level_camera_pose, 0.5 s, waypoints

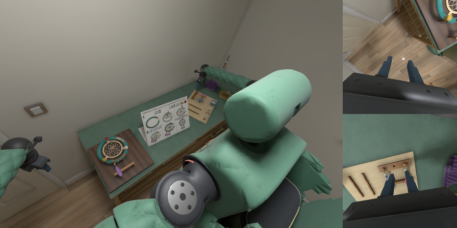R 451 1001 1251, 0 100 0, 48 0 88, 28. L -497 843 276, 0 100 0, 98 0 -19, 42. Base. Camera 1130, 12 76 64, 99 -16 0
R613750563500600500548500588028 L376711319500600500598500481042 B500500500

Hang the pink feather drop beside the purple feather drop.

R616762567500600500548500588028
